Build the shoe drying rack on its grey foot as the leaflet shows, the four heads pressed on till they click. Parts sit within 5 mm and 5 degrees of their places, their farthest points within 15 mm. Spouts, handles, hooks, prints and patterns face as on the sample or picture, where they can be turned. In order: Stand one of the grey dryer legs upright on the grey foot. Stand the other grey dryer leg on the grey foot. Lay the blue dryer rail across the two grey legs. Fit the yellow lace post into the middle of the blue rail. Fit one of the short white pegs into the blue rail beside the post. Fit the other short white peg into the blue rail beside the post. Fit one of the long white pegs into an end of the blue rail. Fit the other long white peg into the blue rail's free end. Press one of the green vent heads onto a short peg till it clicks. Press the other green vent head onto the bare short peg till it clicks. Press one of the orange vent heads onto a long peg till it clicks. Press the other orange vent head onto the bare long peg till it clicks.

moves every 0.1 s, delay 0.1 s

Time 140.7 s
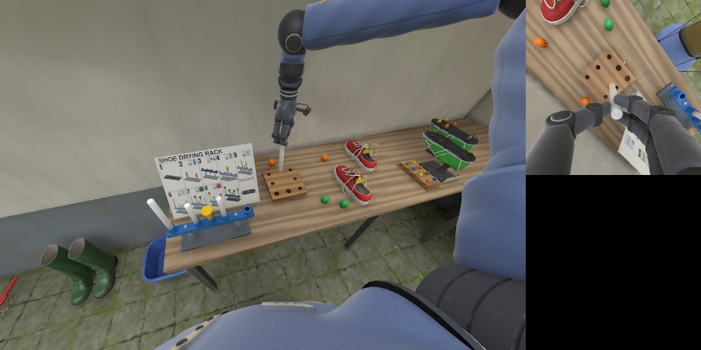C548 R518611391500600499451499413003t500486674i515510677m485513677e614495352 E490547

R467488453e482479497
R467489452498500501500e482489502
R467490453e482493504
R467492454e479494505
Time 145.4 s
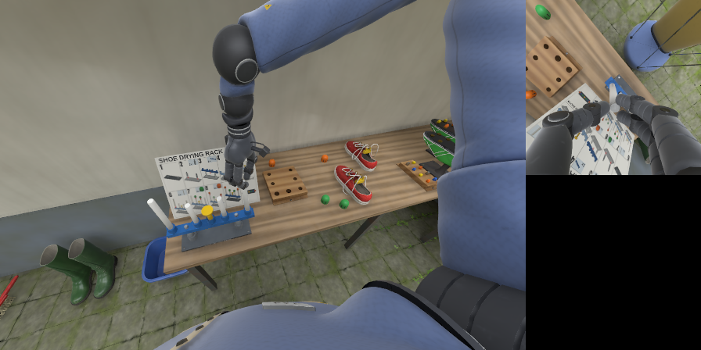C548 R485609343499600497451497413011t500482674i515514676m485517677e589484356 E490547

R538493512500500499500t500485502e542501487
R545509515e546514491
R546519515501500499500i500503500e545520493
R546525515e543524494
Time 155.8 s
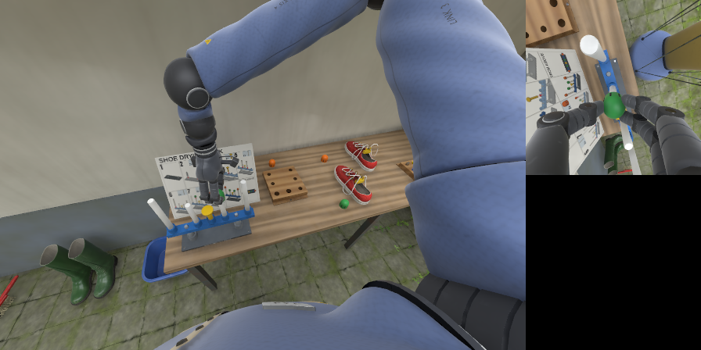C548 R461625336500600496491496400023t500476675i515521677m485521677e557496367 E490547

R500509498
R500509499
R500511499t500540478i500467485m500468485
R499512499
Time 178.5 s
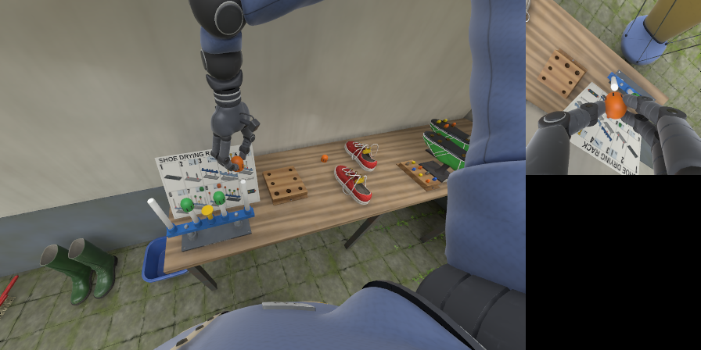C548 R480594346501600499436499423023t500478675i515524677m485523677e584476352 E490547

hold
R498499498
hold
R498500498
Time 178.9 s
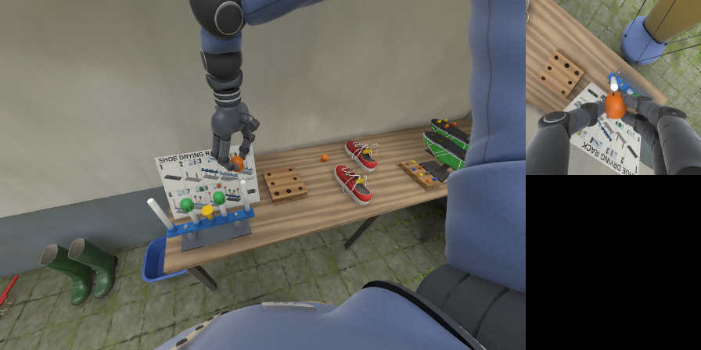C548 R480594345501600498436499423023t500478675i515524677m485523677e584476352 E490547

hold
hold
Rt500538479i500465484m500466484
R499498498
R500503497
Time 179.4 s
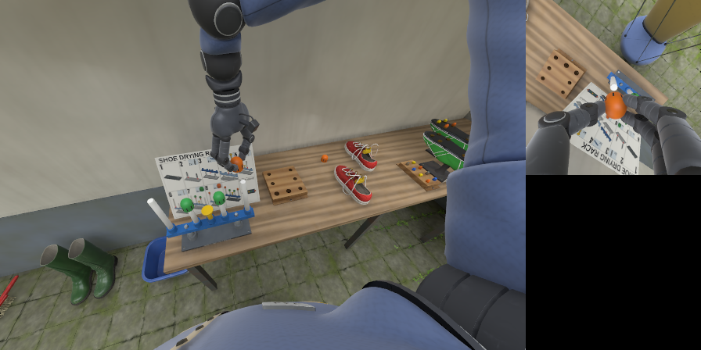C548 R480594345501600498436499423023t500478675i515523677m485523677e584476352 E490547

R503513496
R506521495500501500500e505513508
R507525494499501501500e507516508
R506523494
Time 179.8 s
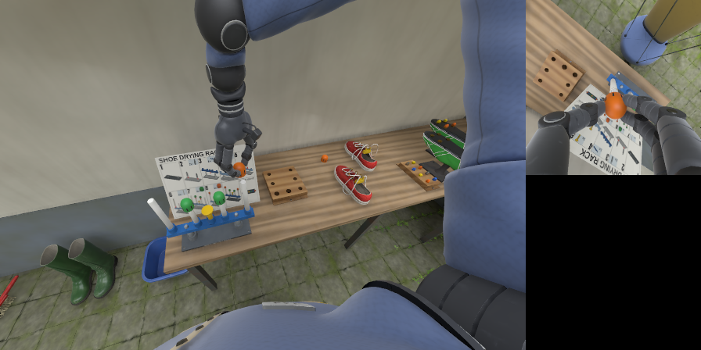C548 R482602344500600498435498424023t500478675i515523677m485523677e585481355 E490547

R504517496500501500500
R501512497
R499510498
R499507499
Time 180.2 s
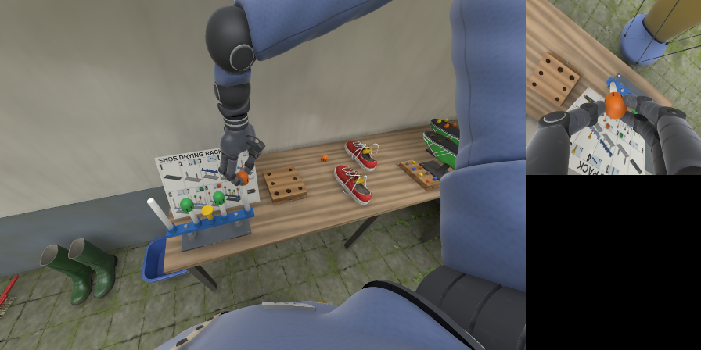C548 R483609343500600498435498424023t500478675i515523677m485523677e584485358 E490547

R499503499
hold
hold
R498503497
R497505496
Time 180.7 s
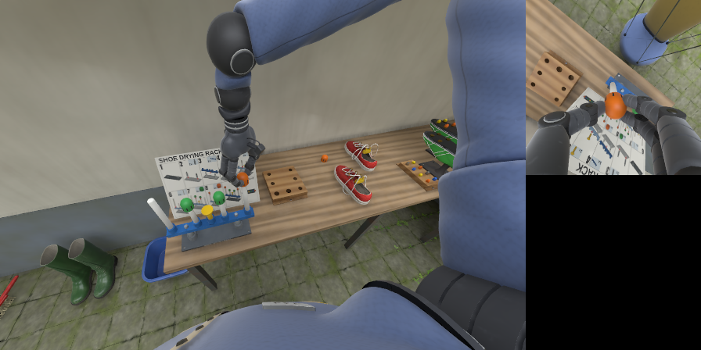C548 R483609343500600498435498424023t500478675i515523677m485523677e584485358 E490547

R498508496
R499510498
R499510498
R499512498t500540477i500467485m500467485
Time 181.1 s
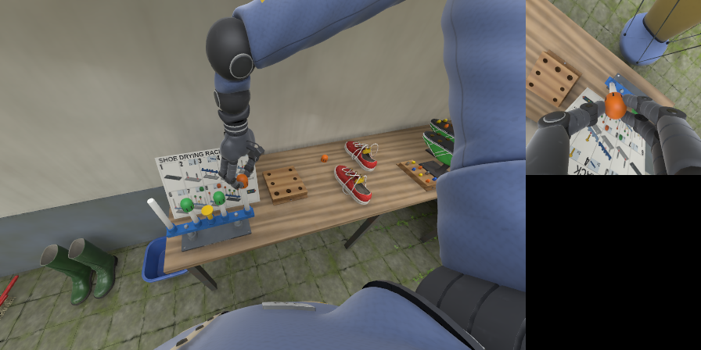C548 R483611343500600498435498424023t500478675i515523677m485523677e583487360 E490547

R499512498
hold
hold
R503503499
R505499500500500500500e509499498
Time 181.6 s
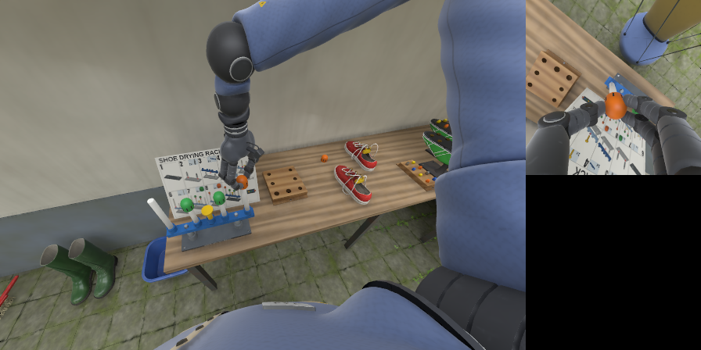C548 R483612343500600498435498424023t500478674i515524677m485523677e583487360 E490547

R504499500
Rt500531485i500474490m500475490
Rt500511496i500491497m500491497
Rt500499500i500501500m500501500
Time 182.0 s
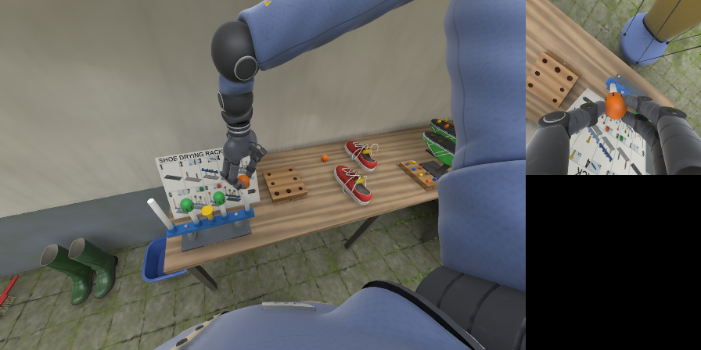C548 R484612343499600497435498424024t500478675i515524677m485524677e585487359 E490547

Rt500498500i500502500m500502500
Rt500497500i500503500m500503500
Rt500497500i500504500m500504500
Rt500490501i500508500m500509500
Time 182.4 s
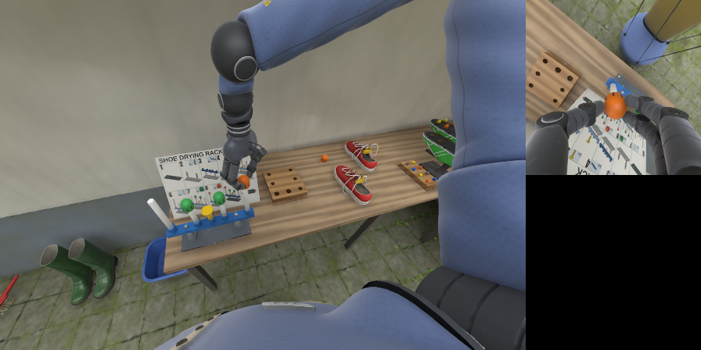C548 R484612343499600498435498424031t500474675i515527678m485527678e585487359 E490547

Ri500508500m500510500
Ri500505500m500506500
hold
hold
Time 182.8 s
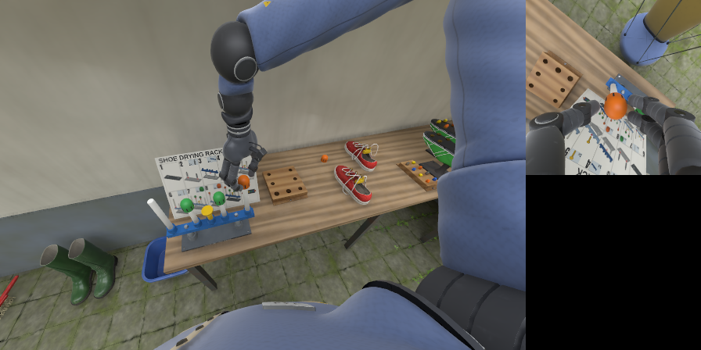C548 R484612342500600498435498424047t500465676i515534678m485535678e585487359 E490547

Rt500499500
R499497499
R500488499t500499501
R502479501
R509474509
R519474518e530491485
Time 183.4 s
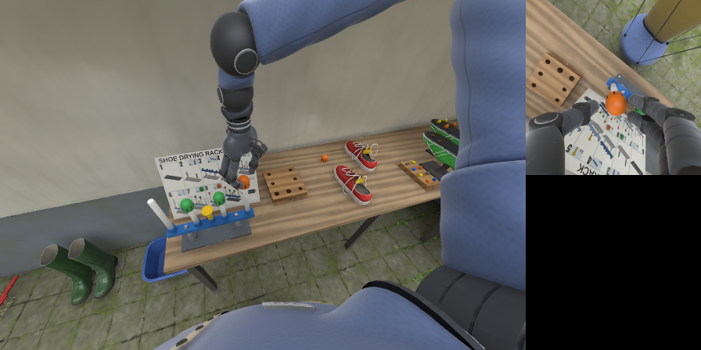C548 R486607343500600498435498424048t500464677i515534678m485535678e589483356 E490547

R529484528e537498486
R536497534e539507490
R538507536e537514493
R537511536501500499500e533516495
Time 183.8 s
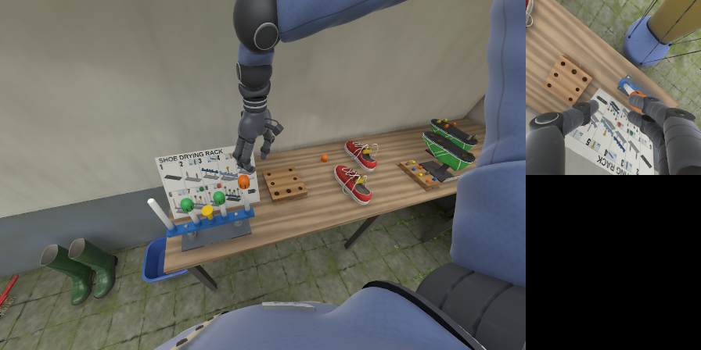C548 R499602356499600497435497424048t500464677i515534678m485535678e605485351 E490547

R536514535e530517496
R535516535e529517496
R536518534e527518496
R536519534e525520497
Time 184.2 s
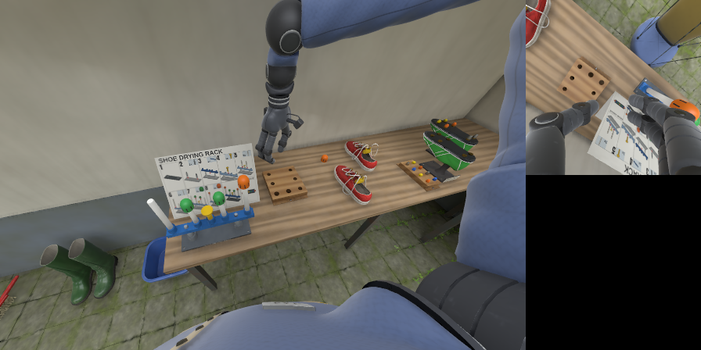C548 R515609372499600497435497424048t500464677i515534678m485535678e617492349 E490547

R536520534e523519497
R535521534502500499500e521518497
R535522533e518518498
R534522533e517518498
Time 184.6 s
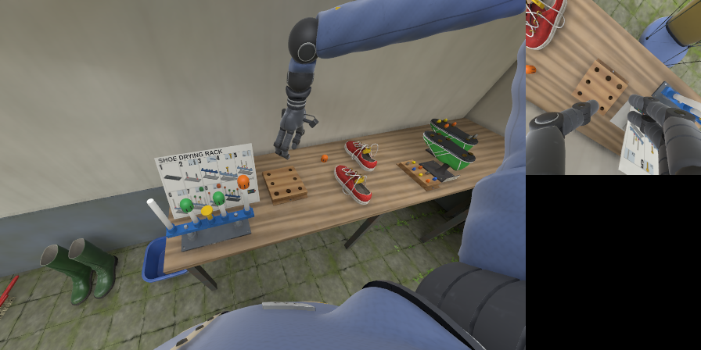C548 R530618387499600498435498424048t500464677i515534678m485535678e626499347 E490547

R534522533e515518499
R534523533e513518500
R534523533e512518500
R534524533e510518501
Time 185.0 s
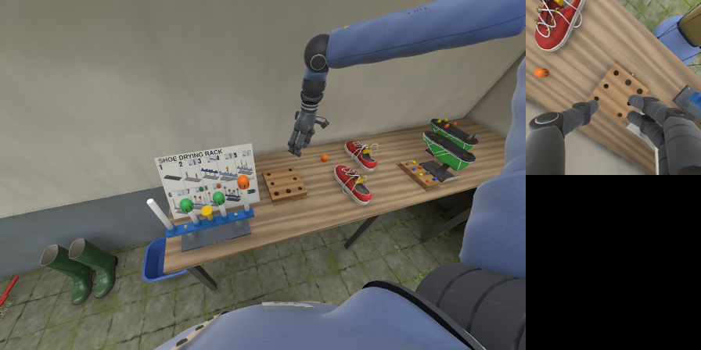C548 R545628401499600498435498424048t500464677i515534678m485535678e632507347 E490547

R534525532e508518502
R533524533e505516503
R533525532502500499500e507526505
R532525533e509532505
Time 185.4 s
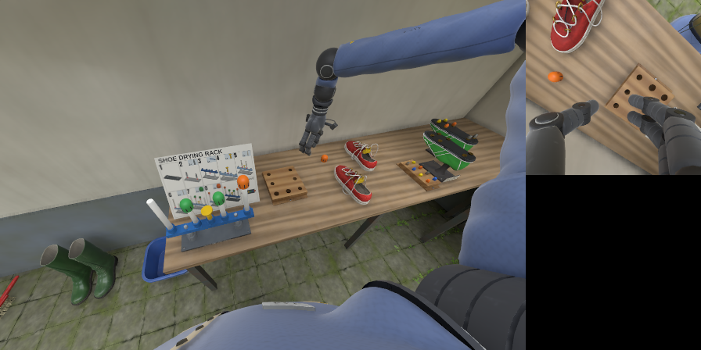C548 R560639416499600498435498424048t500464677i515534678m485535678e634514348 E490547

R533526532e505529506
R533526532e500523507
R532526531e500528508
R531527531e500532508
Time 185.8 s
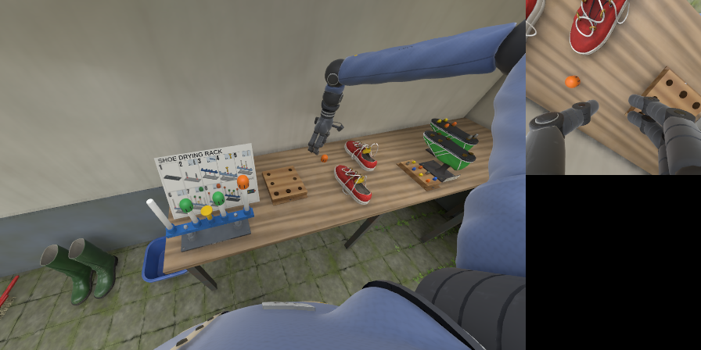C548 R575651430500600498435499424048t500464677i515534678m485535678e635525350 E490547

R532528531
R531528531
R528526528e492526510
R524524524e495531508
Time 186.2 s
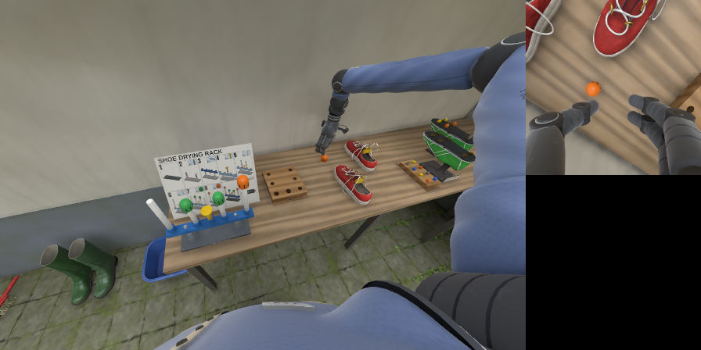C548 R589664443500600498435498424048t500464677i515534678m485535678e633536354 E490547

R517520517
R510515510502500499500
R503507505
hold
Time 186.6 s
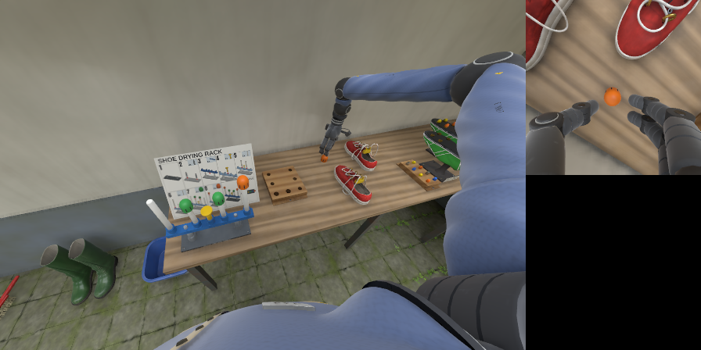C548 R596672450500600499435500424048t500464677i515534678m485535678e632543356 E490547

hold
hold
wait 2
R499498499
R500497500
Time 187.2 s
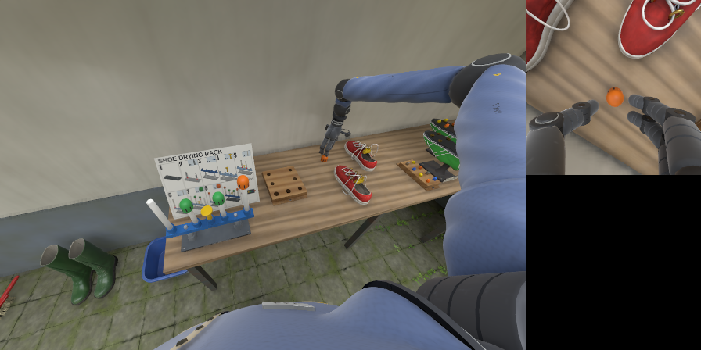C548 R596673451500600500435500424048t500464677i515534678m485535678e632543356 E490547

hold
hold
hold
R498507498
R497515498
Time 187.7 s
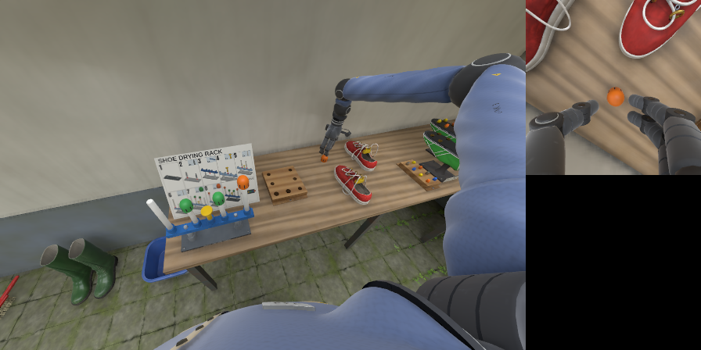C548 R596673451500600500435500424048t500464677i515534678m485535678e631543356 E490547

R498521498
R499521499t500505500i500497501m500497501
R499517499t500506500i500496501m500496501
R499511499i500496500m500496500
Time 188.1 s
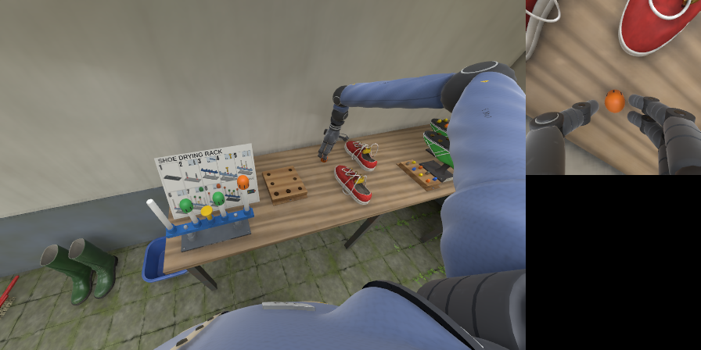C548 R596682451500600500435500424045t500466677i515533678m485534678e630549357 E490547

R499504499t500506500i500494500m500495500
Rt500506500i500494500m500494500
Rt500506500m500495500
Rt500506500i500494500m500495500
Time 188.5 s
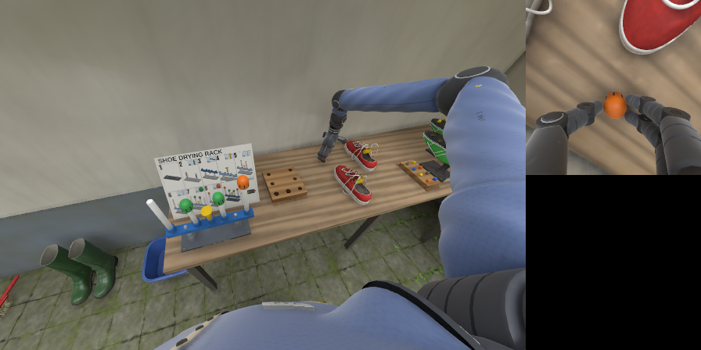C548 R596684451500600500435500424032t500474677i515527678m485528678e630550358 E490547

Rt500501500i500499500m500495500
Rm500495500
Rt500509497i500492498m500494498
Rt500526489i500480493m500483494
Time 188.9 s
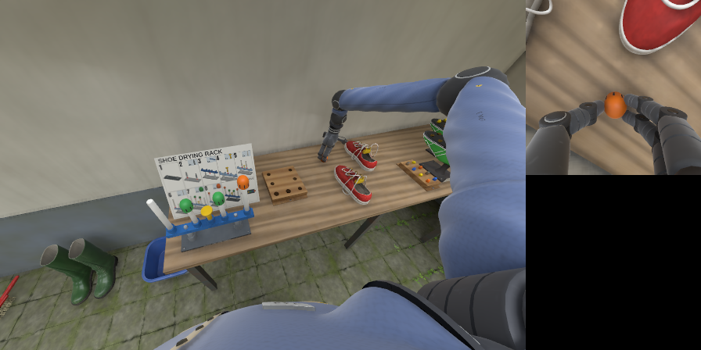C548 R596684451500600500435500424029t500474677i515526679m485525679e630550358 E490547

Rt500535483i500473489m500477490
Rt500533484
R499496499m500476491
R499487499t500531485
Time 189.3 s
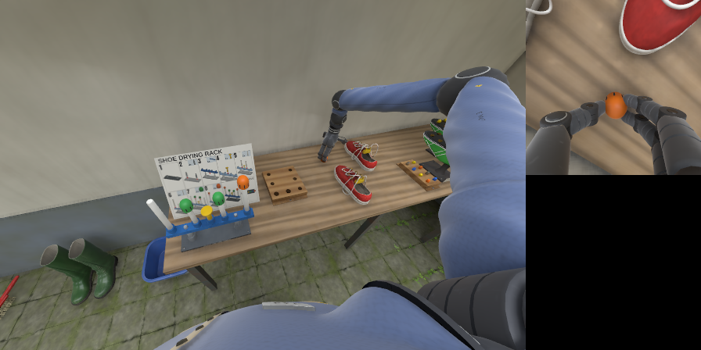C548 R596684451500600500435500424024t500478676i515525678m485524678e630550358 E490547

R498475498
R492464493e501482498
R484457488
R474457482t500533484i500472489m500475490
